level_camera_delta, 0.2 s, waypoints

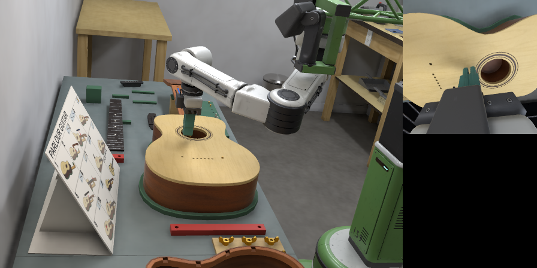R 33 615 1373, 0 100 0, -17 0 99, 4. Base. Camera 1624, 5 41 91, 99 -12 0

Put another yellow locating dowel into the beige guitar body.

R490499438499500500496 B500500500
